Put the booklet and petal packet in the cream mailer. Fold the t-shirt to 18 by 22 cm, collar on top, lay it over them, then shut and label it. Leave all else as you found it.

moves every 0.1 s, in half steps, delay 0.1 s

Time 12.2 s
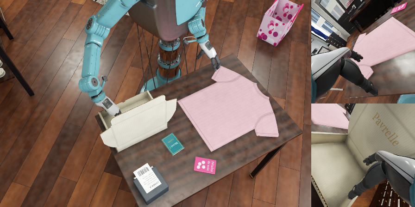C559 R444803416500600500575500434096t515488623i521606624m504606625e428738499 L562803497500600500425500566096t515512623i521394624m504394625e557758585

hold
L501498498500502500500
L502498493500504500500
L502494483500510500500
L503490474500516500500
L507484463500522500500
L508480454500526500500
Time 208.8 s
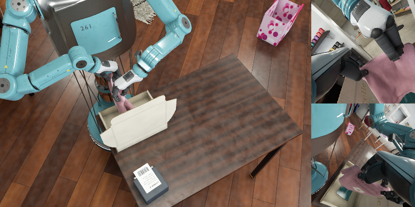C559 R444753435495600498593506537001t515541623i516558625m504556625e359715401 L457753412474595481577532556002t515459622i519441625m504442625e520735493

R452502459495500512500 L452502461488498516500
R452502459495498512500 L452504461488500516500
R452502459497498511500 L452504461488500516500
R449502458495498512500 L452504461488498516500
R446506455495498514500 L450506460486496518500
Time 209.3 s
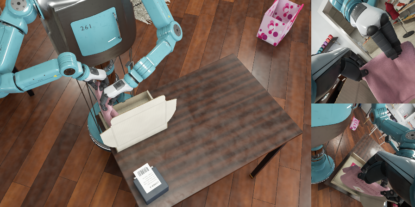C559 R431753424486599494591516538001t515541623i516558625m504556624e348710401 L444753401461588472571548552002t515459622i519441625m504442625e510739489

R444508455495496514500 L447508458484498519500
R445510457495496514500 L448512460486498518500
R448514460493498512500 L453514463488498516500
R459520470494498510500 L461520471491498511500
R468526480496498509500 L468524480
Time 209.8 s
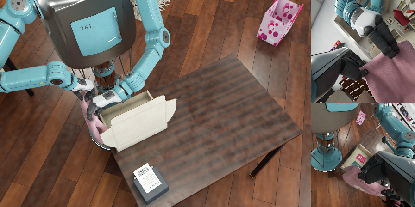C559 R417756413475596489588528539001t515541623i516558625m504556624e338705403 L430756390449577461561564546002t515459622i519441625m504442625e496743484

R475536486498498507500 L475536486e478498487
R482548488497500505500 L480548489e489494489
R488552493 L488552493e493494489
R493544496499500502500 L493546496e492496494
R496532501 L498534499e495498497
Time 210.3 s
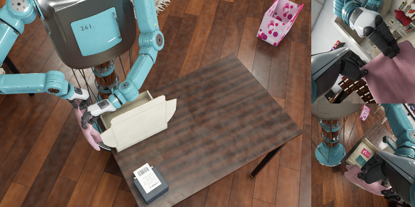C559 R410766408470594486586533539001t515541623i516557625m504556624e334707406 L424766386447575459559567545002t515459622i519441625m504442626e490742481

R500520500 L500520500e498500499
R500510500 L500510500
hold
hold
hold
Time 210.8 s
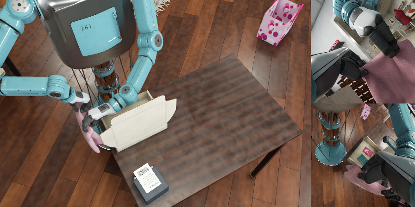C559 R410771408469594486585534539001t515541623i516557625m504556624e335709406 L423771386447575459559567545002t515459622i519441625m504442626e489742480

hold
hold
R502500499
hold
hold
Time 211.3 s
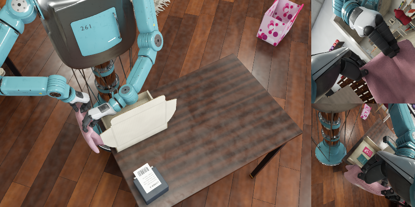C559 R410771408469594486585534539001t515541623i516557625m504556624e335709406 L423771386447575459559567545002t515459622i519441625m504442626e489742480

hold
R501498502
hold
hold
hold
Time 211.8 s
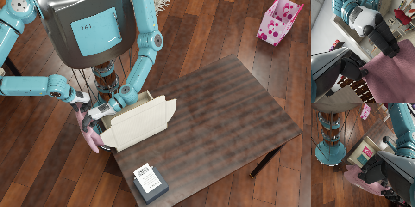C559 R410771409469594486585534539001t515541623i516557625m504556624e335709406 L423771386447575459559567545002t515459622i519441625m504442626e489742480

hold
hold
hold
hold
hold
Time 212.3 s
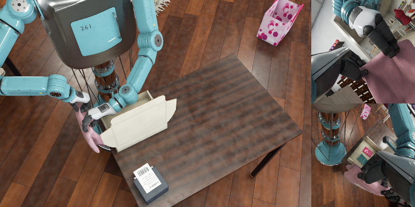C559 R410771409469594486585534539001t515541623i516557625m504556624e335709406 L423771386447575459559567545002t515459622i519441625m504442626e489742480

hold
hold
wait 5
R505500503 L507498502501500502500
R510500506 L512498505
R519500509 L519500509
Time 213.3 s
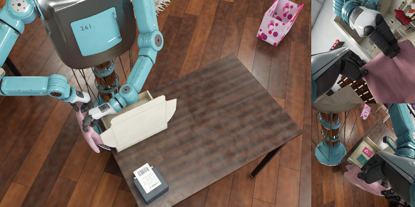C559 R411771409469594486585534539001t515541623i516557625m504556624e335709406 L424771386447574459559567545002t515459622i519441625m504442626e489742481

R525500514 L525502514
R532502518 L532504518
R539506522 L539506521501500498500
R546508525 L546508523e541500522
R551510528 L549510526503502497500e542500524
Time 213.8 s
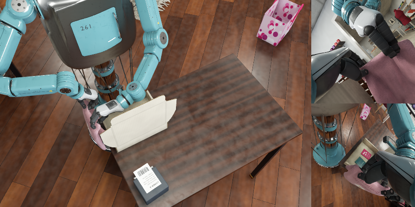C559 R419772413469594486585534540001t515541623i516557625m504556624e342712404 L432772391448575460560566546002t515459622i519441625m504442626e495744485

R551512528 L549512526503502497500e538500525
R549514528 L547514527503502495500e533502524
R547516527e551516497 L546516525505502495500
R549518526 L546516525505502495500
R548520524499500498500 L546520525505500495500
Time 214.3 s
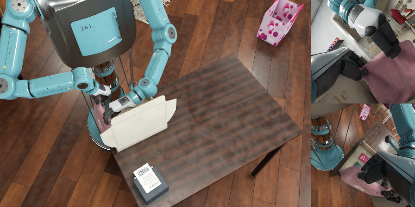C559 R432775420469594486585534539001t515541623i516557625m504556624e356718403 L445775398450579463563562547002t515459622i519441625m504442626e505744491

R547524527501500496500 L544524525506500492500
R544528525502500493500 L544528523506500492500
R544530523502500493500 L543530521506500492500
R541534522502500493500 L541534522508500490500
R541534522502500493500 L539534521508500490500
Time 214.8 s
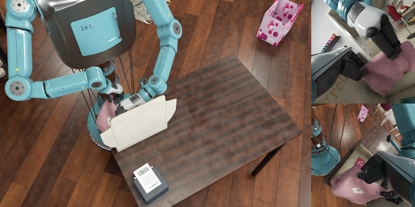C559 R444782427472595487587530540001t515541623i516557625m504556624e367724405 L457783404456584467567555550002t515459622i519441625m504442625e511743497

R539536522502500493500 L536536519508500490500
R534534520502500493500 L534534518508500490500
R520522513 L520522511
R507508504 L507508504
hold
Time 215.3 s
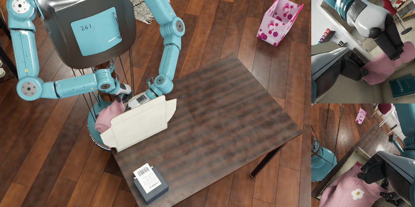C559 R452790432477597489588526540001t515541623i516558625m504556624e374730409 L465790409462588472571547553002t515459622i519441625m504442625e514743500

hold
hold
hold
hold
hold
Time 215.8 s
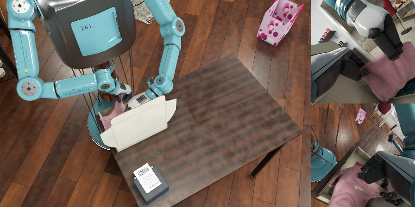C559 R452790432477597489588526540001t515541623i516558625m504556624e374730409 L464790409462588472571547553002t515459622i519441625m504442625e514743500

hold
hold
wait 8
R502502501 L502502501
R505508503 L505506503501500498500
R508514506 L509514504503502497500
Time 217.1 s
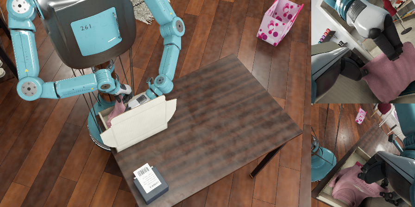C559 R453791432477597489588526540001t515541623i516558625m504556624e374730409 L465791409463588472571547553002t515459622i519441625m504442625e514743500

R512520507501500498500 L514520505505502495500
R519526509 L519526507504502493500
R522530511501500496500 L522530511506502492500
R524534512501500496500 L524532512508502492500m501511495
R524534512503500495500 L524532510508500490500
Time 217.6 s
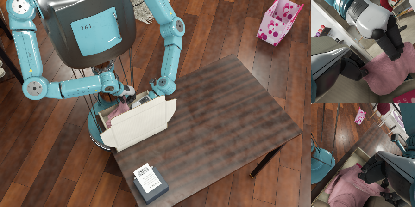C559 R457797434479597490588523540001t515541623i516558625m504556624e377733412 L469797411467592477574540554002t515459622i519441625m504442625e514742500

R525534514503500495500 L524534510507500488500
R524534512503500495500 L524534512507500488500
R526534512501500496500 L524534512508500490500e507494494
R524534512501498496500 L524534512509500489500
R525534514502498493500 L524532512509500487500
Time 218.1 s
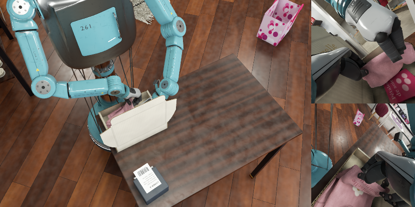C559 R464806437482598492589519541001t515541623i516558625m504556624e383737417 L476806414476596483578529556002t515459622i519442625m505442625e515741499

R525534514502498493500 L524532512509500487500
R525532514502498493500 L526532512507500488500
R527530515502498493500 L526530512508500490500
R529528515502500493500 L526528514508500490500t503474488
R527526515503500495500 L527526515508500490500
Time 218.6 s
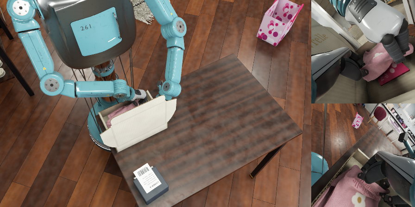C559 R471815441488599494589513543001t515541623i516558625m504556624e388740422 L483815418487599491580516557002t515460622i519442625m505442625e516741497

R524522512503500495500 L525524514506500492500i501520492
R520518511503500495500 L520518511504500493500
R514512506501500496500 L512512507503500495500t503473487i499521491
R510506506 L509506504m500512494
L504502501502500499500i494518492
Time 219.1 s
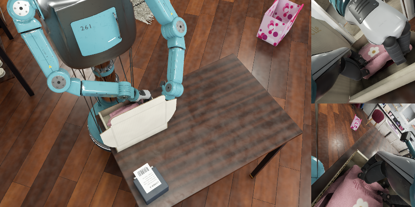C559 R476820444492600496590509543001t515541623i516558625m504556624e394742427 L488820421493600495581509558003t518461623i526444625m505442626e516740497

hold
Lt502471486
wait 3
R502506499 L501506502
R504510501501502498500 L503510503
R505512503 L503512503498500501500
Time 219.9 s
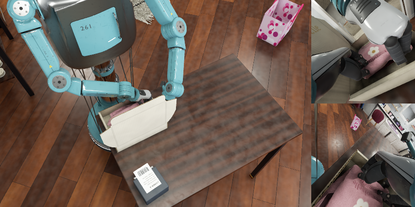C559 R477820444492600496590509543001t515541623i516558625m504556624e394742428 L489820421493600496581508558003t518461623i528445625m505442626e516740497

R505510503m500491496 L503510503i492517492
Rt503519492i504484494m500494498 L502508501t500478491i492513494m499509496
Rt501505498i504493498m500499499 Lt499493498i494505498m499503498
Rt500494501i503501500m500503500 Lt499504500i498497500m499499499
Rt498493501i501502500m500504500 Lt500505501i499497501m500498500
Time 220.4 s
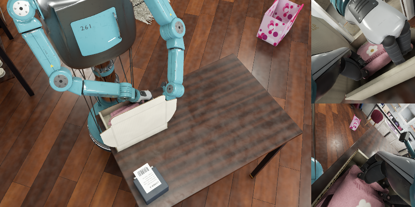C559 R477822445493600497590508543002t517540623i520557625m504556625e395743430 L489822422493600495581509558004t515461624i522443625m504442626e514741497

Rt498493502i501503501 Lt500505501i499497500m500498500
Rt499493501i501504501m501505501 Lt500505501i499496500m500497500
Rt500496500i500503500m501506501 Lt500505500m500497500
Rt500499500 Lt500502500i500498500
hold
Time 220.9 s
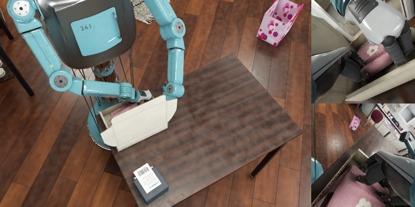C559 R477822445493600497590508543016t515531625i521562626m504562625e395743430 L490822422493600495581509558015t515469625i521438625m504438625e514741497

Rt500498500i500503500m500505500 Lt500501500i500498500m500498500
Lt500502500m500498500
Li500498500
hold
Rt500498500i500502500m499502500 Lt500502500i500498500m500498500
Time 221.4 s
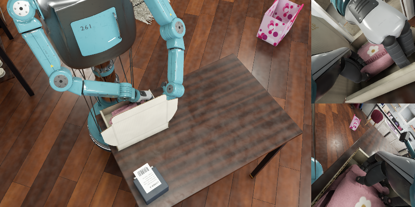C559 R477822445493600497590508543022t515529624i521565625m505567625e395743430 L490822422493600495581509558020t515471625i521436625m504436625e514741497

hold
Ri500501500
hold
R500500500m500500501 L500498500
R500492500m500499500 L500492500
R500480500 L500484500
R500464500m500498499 L500470500
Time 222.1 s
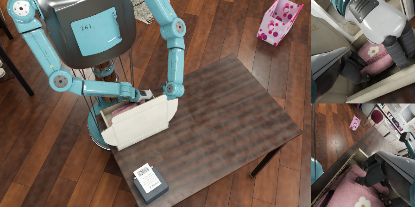C559 R478821445493600497590508543025t515527624i521566625m504568626e395743429 L490821422493600495581509558024t515473625i521434625m504434625e515741497

R500452500e491486474 L500460500
R496448499499504502500 L501456504500498500500
R491450496499508504500i500501500 L501454504499496502500i500499500m500499500
R482452495499510504500 L506454509497496503500e533482522
R472454489499510504500t500499500m500501500 L512456513497496505500t500501500
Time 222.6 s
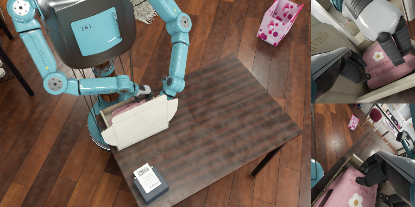C559 R476809444491600496592510539024t515527624i521567625m504567625e392740423 L490810422492600494580510559024t515473625i521434625m504433625e521738502

R465456487499510504500 L513460519497496505500
R461460486499508504500 L515464523497496505500
R466470489499506504500 L513470519
R475482492499504502500 L509480512499498502500
R489492497 L504492507
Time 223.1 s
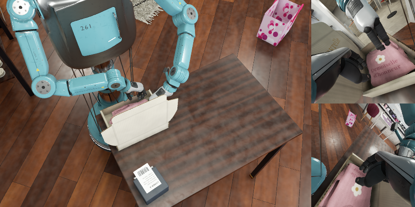C559 R467798441488599496594513532026t515526624i521567625m504568625e382738418 L493801427490599491578514562026t515474625i521433625m504433625e529734510

R496498499
L500500500
hold
Rt501500500i500501500
Rt515506500i500511501m500505502
Rt539523492i502535498m500522505
Rt550543477i504558486m500555498
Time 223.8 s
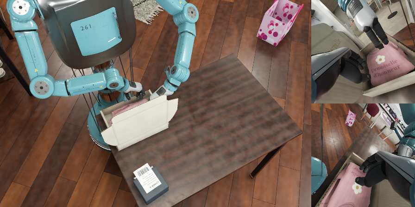C559 R466798441487599496594513532027t518527625i521570626m504568625e381738417 L494800428489599491577514562026t515474625i521433625m504433625e530733511

Rt538557462i505558476m501568485
Rt505560455i503540476m501556479
Rt487541468i502520483m501530482
Rt488518487i500506495m500511491
Rt493503500i501497504m500498501
